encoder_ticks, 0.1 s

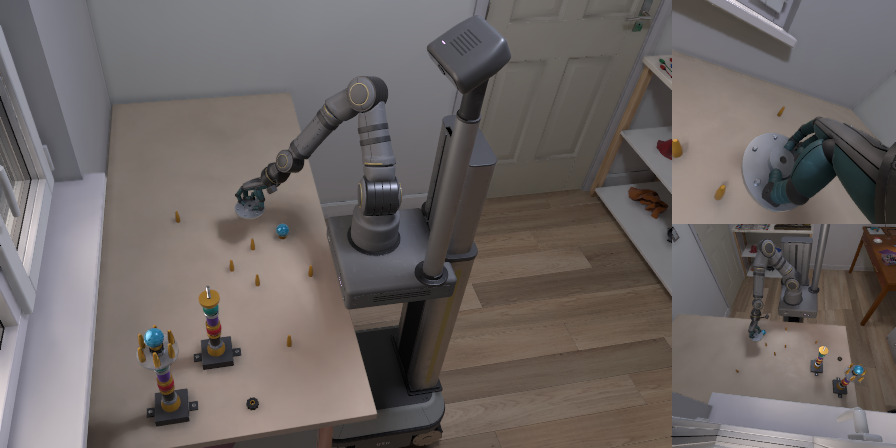R joints 95 33 51 133 10 -8 -24, 389 -221 125, 16 22 -96, 81 -59 0, 17, tips 14 18 91, 14 58 92, 5 37 53. Torso joints 574. Base. Camera 467 1190 1453, -17 -69 -70, -98 19 5
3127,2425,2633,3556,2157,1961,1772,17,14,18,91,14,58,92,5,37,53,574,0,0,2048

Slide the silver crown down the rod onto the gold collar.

3083,2374,2712,3569,2167,2011,1789,2,14,24,89,15,50,89,5,37,53,574,0,0,2048
